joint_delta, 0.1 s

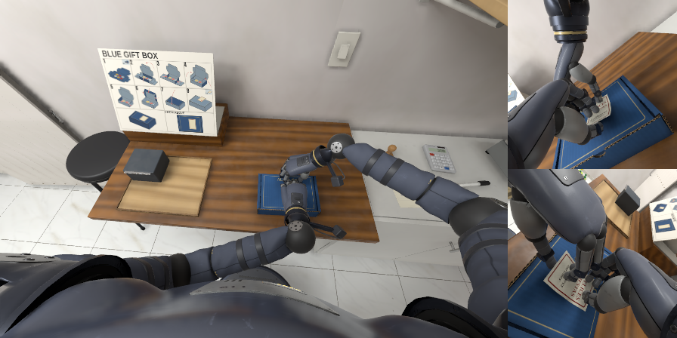R joints 51 39 -74 90 91 -56 -56, 473 -93 930, 0 1 -100, -7 100 1, 13, tips 15 33 124, 21 61 126, 4 61 125, -13 62 122, -28 64 109. L joints 10 -1 -68 100 134 81 -113, 410 -101 942, 38 0 -92, -92 0 -38, 16, tips 15 -31 125, 21 -62 125, 4 -62 125, -13 -62 122, -28 -65 110. Torso joints 847. Base. Head 7 57. Camera 117 8 1546, 54 6 -84, 11 -99 0

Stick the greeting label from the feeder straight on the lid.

R496495496488499500493504t499500500i500502501m499506503r500500500l500500500 L500500501501502500499500t500500500i500500500m500501500r500500500l500500500 B500500500 E500500
